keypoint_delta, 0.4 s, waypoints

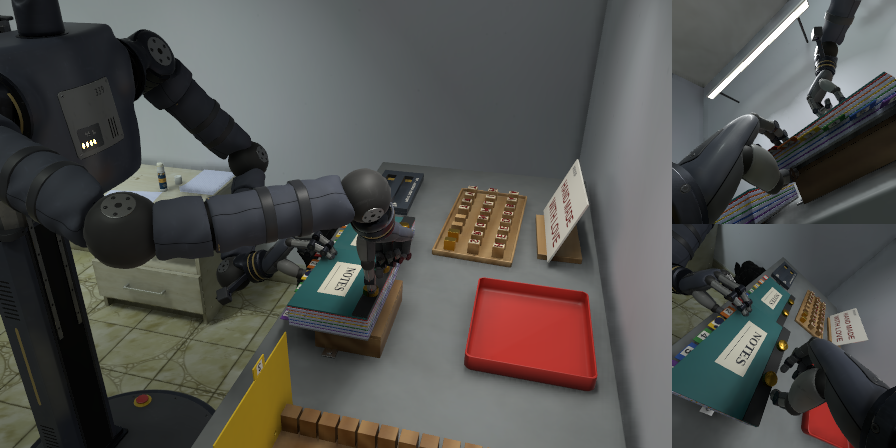R 58 526 843, 1 100 0, 35 0 94, 17, tips 15 24 124, 15 69 125, 7 44 75, -10 40 66, -21 39 60. L -26 585 991, 94 18 -30, -18 98 5, 35, tips 15 -21 124, 24 -71 125, 7 -71 125, -11 -43 55, -22 -42 51. Base. Camera 1433, -1 45 89, 100 2 0

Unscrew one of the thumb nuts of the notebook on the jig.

R492500505476500512516500492t500498500i500502500m500500500r500500500l500500500 L499500501502486499497516500t505455480i497521494m498518493r501500499l500500500 B500500500
